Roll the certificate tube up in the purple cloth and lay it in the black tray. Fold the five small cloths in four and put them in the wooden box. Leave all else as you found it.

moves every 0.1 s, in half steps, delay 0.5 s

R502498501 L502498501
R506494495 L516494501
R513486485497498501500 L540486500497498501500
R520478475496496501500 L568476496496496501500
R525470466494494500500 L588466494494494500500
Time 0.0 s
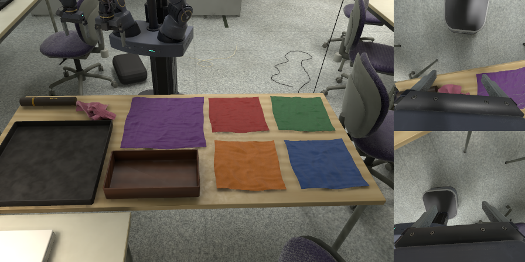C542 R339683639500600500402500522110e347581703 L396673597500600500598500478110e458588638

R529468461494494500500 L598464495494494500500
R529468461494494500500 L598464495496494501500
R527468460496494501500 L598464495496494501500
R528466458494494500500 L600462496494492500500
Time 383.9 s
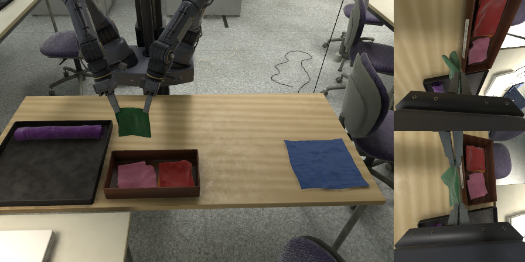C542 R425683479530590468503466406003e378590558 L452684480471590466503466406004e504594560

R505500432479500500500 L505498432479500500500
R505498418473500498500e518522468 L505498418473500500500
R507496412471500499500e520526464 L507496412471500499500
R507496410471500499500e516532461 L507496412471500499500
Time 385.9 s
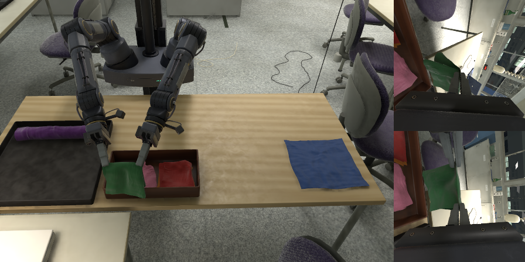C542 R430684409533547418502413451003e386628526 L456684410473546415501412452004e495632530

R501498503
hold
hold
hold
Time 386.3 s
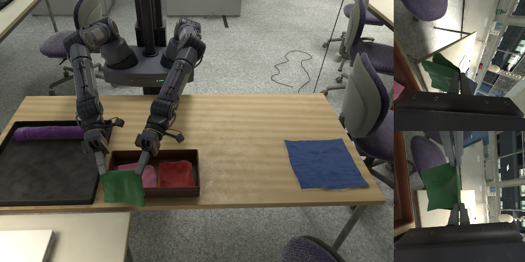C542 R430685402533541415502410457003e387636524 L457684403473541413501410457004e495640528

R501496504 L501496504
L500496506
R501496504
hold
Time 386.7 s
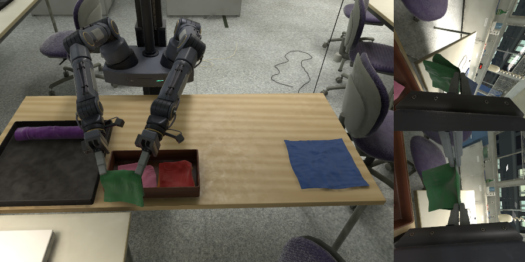C542 R430685402533541415501410457003e387636524 L457685403473541413501410457004e494640528

hold
hold
R499510502 L499510502
R500524500 L500524500
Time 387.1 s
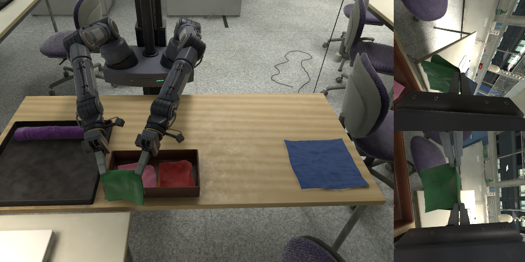C542 R431684403533541415501410457003e387636524 L457684404473541413501410457004e495640528

R501540498 L501538498
R501544498 L501542498
R498544506504500501500 L498546506502500501500
R500538515508500500500 L499538516506500500500
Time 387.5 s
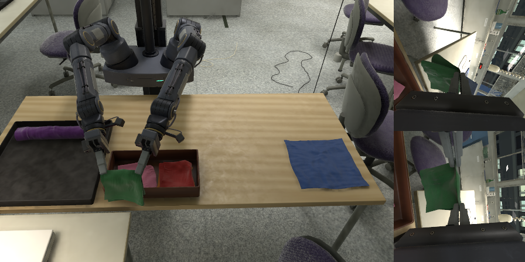C542 R431684403533541415501410457003e387636524 L457684404473541413501410457004e495640528

R501530530513500500500 L499528531512500502500
R499526542515500500500 L498522541516500501500
R500522548516500501500 L498522547519500500500
R500522548518500502500 L497522549519500500500
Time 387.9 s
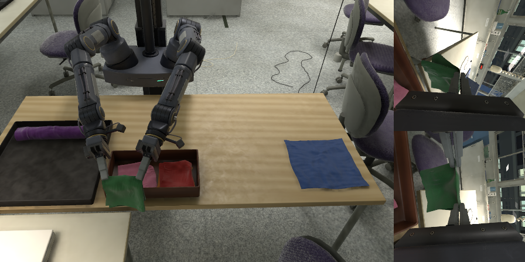C542 R431692402533541415501410457003e387642522 L457692403473541413501410457004e494646527

R498522547521500500500 L499522550518500502500
R497522549521500500500 L499522550521500500500
R499520550523500501500 L499522550523500501500
R500518548523500501500 L497520549523500501500
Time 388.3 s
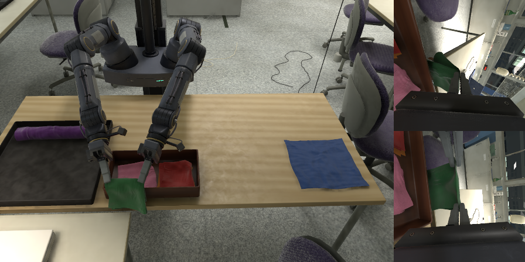C542 R431699407533547418502413450003e386639523 L457699408473548416502413450004e495643527

R500520548525500501500 L499520550523500501500
R499522550525500501500 L498518547523500499500
R499520550525500501500 L500520548525500500500
R497518549525500501500e505490504 L497520549525500501500
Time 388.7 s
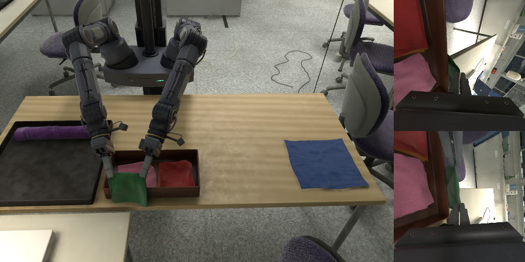C542 R430704415532557425502420440003e386632525 L456703416473557423502420440004e496635529

R500522548525500501500e506494502 L500524548525500501500
R501524544523500501500e503500499 L498524546523500501500
R497530543521500500500e501504498 L499528544521500500500
R497532543519500500500 L497530543519500500500
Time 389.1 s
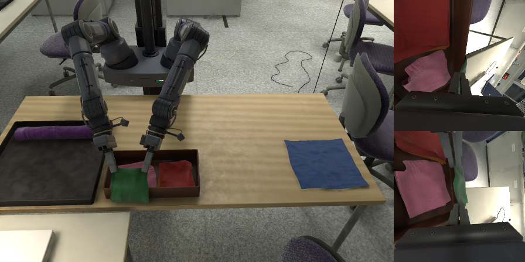C542 R430709426532571437502433426003e386627527 L456709427473571435503433426004e498631531

R498530541519500500500 L499530542519500500500
R498528539518500502500 L500528540518500502500
R499524531515500500500 L499522531515500500500
R500514521510500501500 L498516520508502500500
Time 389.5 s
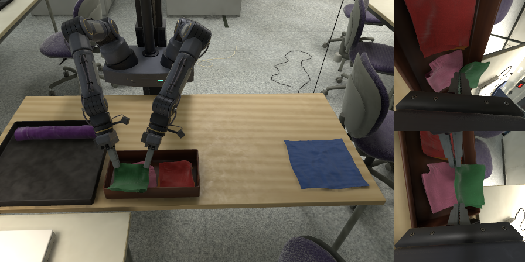C542 R430713435531580448503445417003e387625528 L456713436472580446503445417004e500630532

R498506512 L498508512504502499500
R500502506 L502502507502500501500
hold
hold
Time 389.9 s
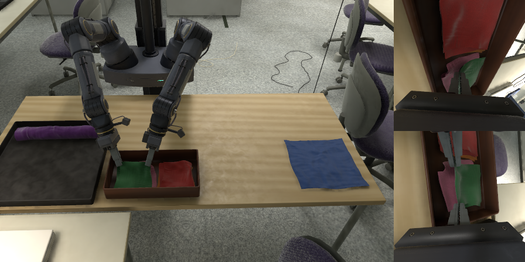C542 R429720444531587462503459409003e386625528 L456720445472587459504459409004e501631532

hold
hold
hold
L500500500
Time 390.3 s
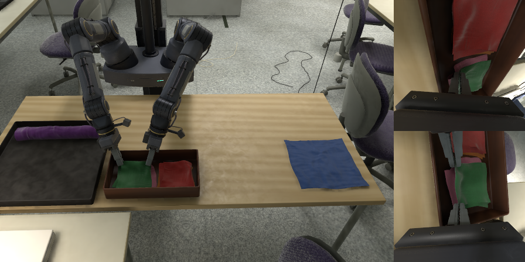C542 R429723447530589466503463407003e386626527 L455723448471589464503463407004e501631531

R500498500
L500498500
hold
L499498502
R499498502500500500515 L499498502500500500514
hold
R499496502 L499496502
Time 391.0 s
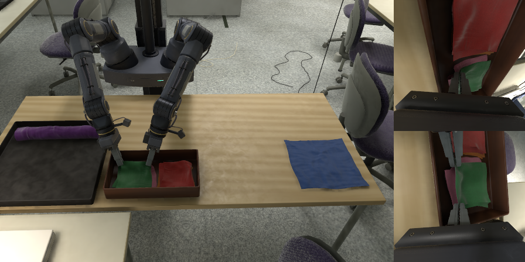C542 R429723447530589465503463407003e387626527 L455723448471589463503463407004e501632531

hold
R501494504 L499494504
R500492506 L500492506
R500486508 L501488509
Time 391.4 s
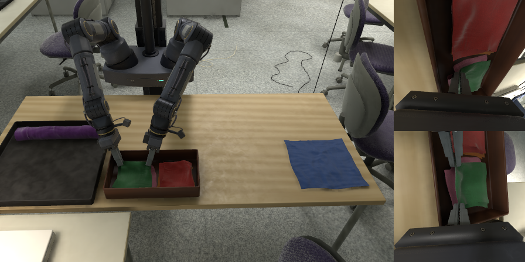C542 R429723447530589465503463407003e387626527 L455723448471589463503463407005e501632531

R498480512 L500480513
R500472515500500500503 L500470515500500500503
R499458516 L499458516
R499446516500500500508 L500448515500500500508
